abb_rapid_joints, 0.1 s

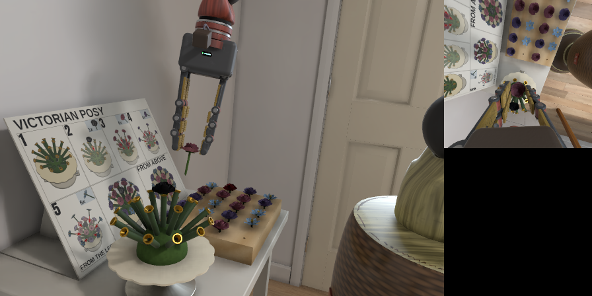R joints 0 -10 28 108 10 48 81, 494 35 242, 11 13 -98, -99 -3 -12, 35. Torso joints 135. Base. Camera 368 641 390, 11 -96 -25, -99 -14 7
MoveAbsJ [0.3,-9.9,27.9,108.0,10.2,47.8,81.2], vmax, fine, tool0;
g_MoveTo 34.5;
Set_torso [134.7];
Set_base [0.0,0.0,0.0];

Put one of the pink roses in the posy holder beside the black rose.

MoveAbsJ [-0.4,-9.1,27.8,107.6,12.8,48.3,84.9], vmax, fine, tool0;
g_MoveTo 31.0;
Set_base [0.0,0.2,0.0];
